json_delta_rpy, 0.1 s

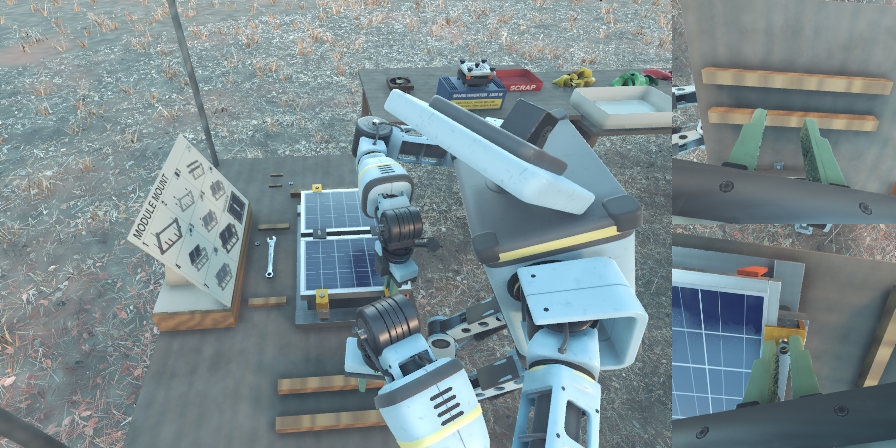R 327 68 935, -1 0 -100, -49 87 0, 12. L 365 331 989, 1 0 -100, 100 1 1, 34. Base. Camera 405 607 1643, 8 -72 -69, -99 -10 0

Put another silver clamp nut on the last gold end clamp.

{"right": {"position": {"x": -0.1, "y": 0.0, "z": -2.3}, "grip": 0.00}}
